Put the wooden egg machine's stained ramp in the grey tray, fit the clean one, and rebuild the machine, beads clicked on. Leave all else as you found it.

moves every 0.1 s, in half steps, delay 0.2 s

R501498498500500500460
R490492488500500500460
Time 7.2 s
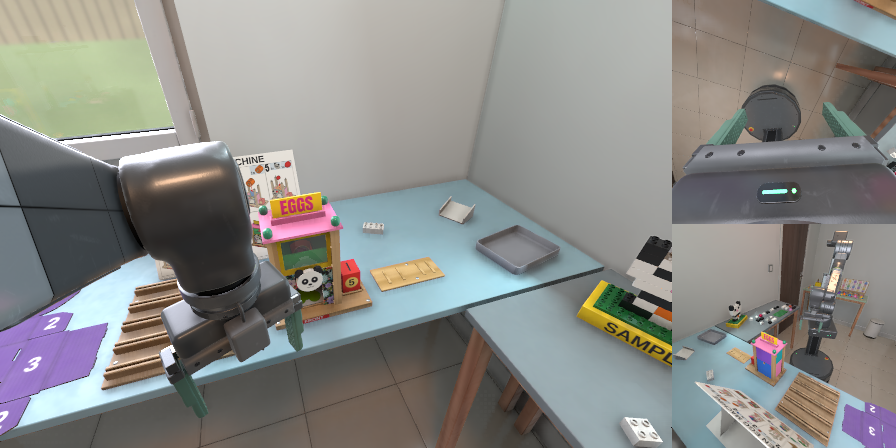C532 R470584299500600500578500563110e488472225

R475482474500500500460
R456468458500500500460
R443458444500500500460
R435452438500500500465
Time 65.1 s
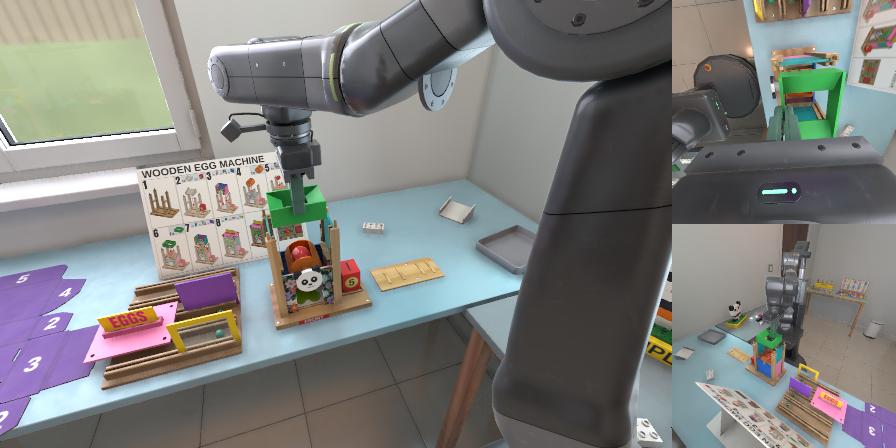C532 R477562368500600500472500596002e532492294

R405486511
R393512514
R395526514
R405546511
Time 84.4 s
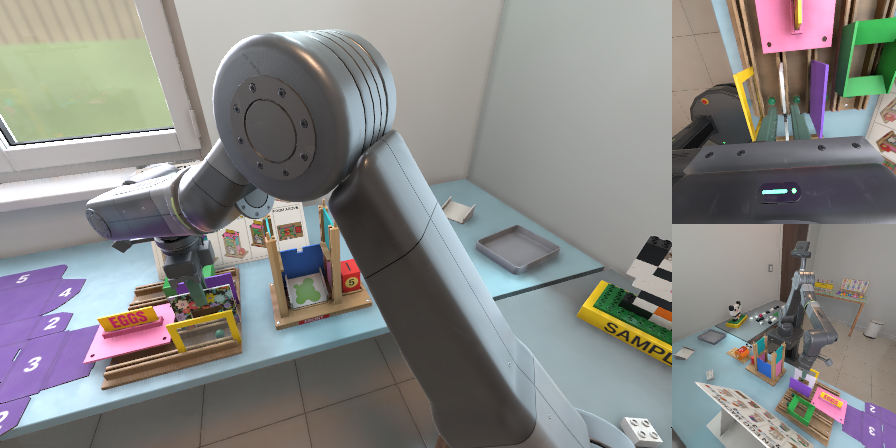C532 R427608355500600500472500596019e494511304

R519458487500514506525
R530478480499522510500
R538496477499528512500
R542504473497532514500
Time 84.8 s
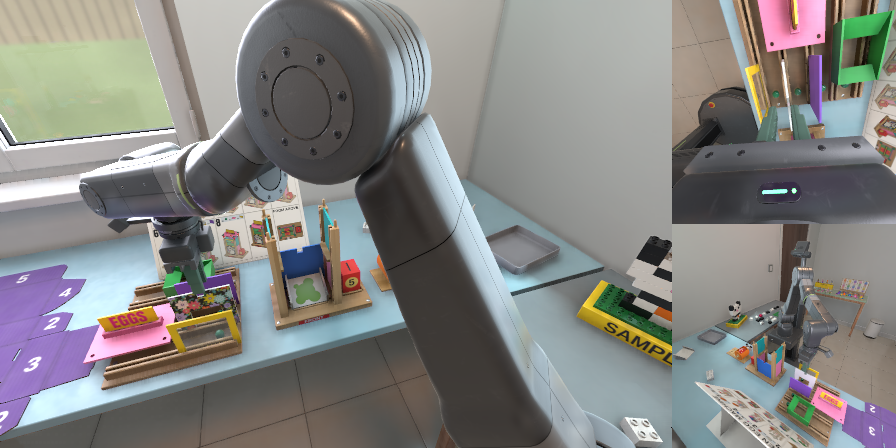C532 R431600353496600500482500598019e501505301

R542508473499534516500
R544510473501534516500
R544510473501534514500
R542510475501534514500
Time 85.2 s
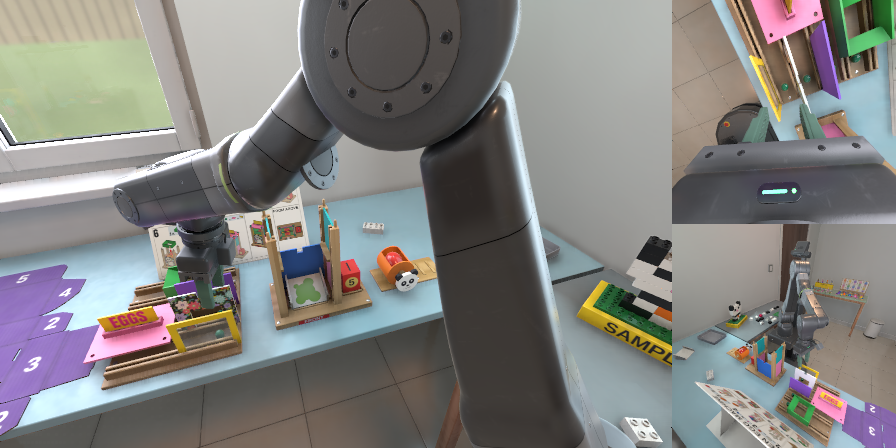C532 R441602347483599502510500599044e512499296

R542512477503532514500
R544512477505532514500
R544512479505534514500
R543512485505534514500
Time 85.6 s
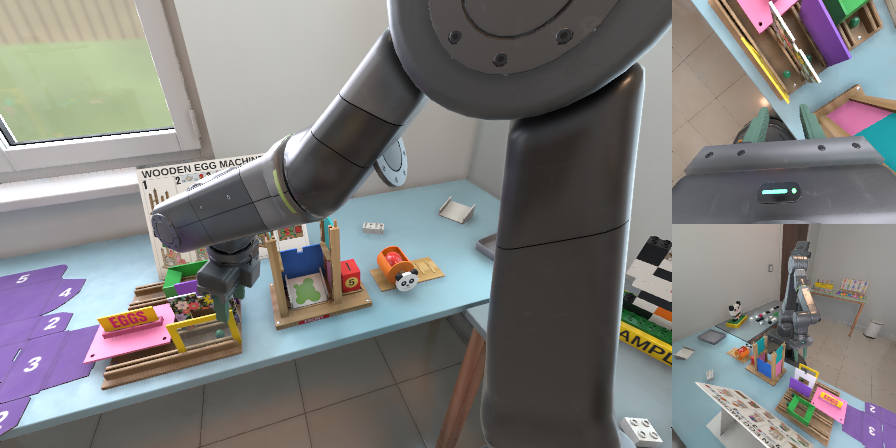C532 R450605342474596510534500594044e522494290

R543512493507534515500
R542512499509534513500
R542512505509534513500
R541512511509534511500
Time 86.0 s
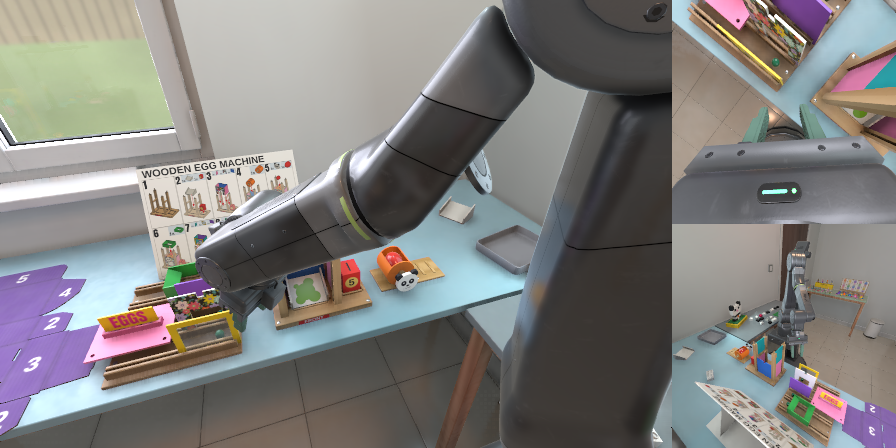C532 R457608341469593521555500584044e529492285

R541512519509534511500
R540512525511534511500
R540512531511534511500
R536510533511532509500
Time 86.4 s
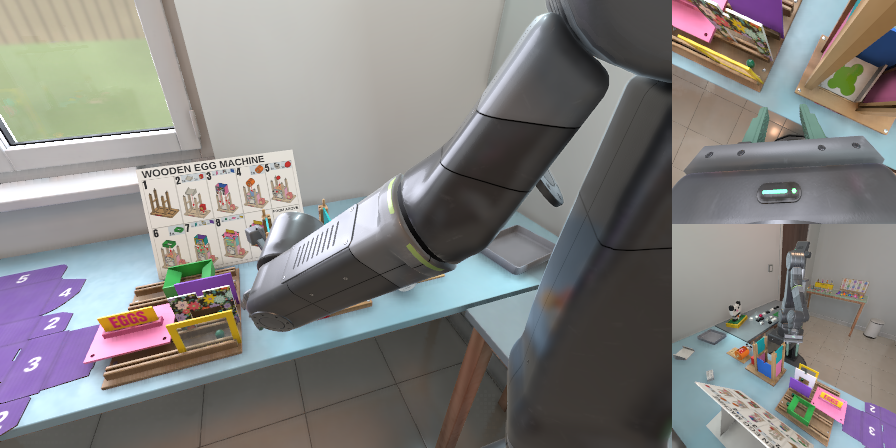C532 R466610344468588535574499567044e532491285

R534510533511530509500
R533510535511530509500
R537512537513530507500
R535510537513530507500
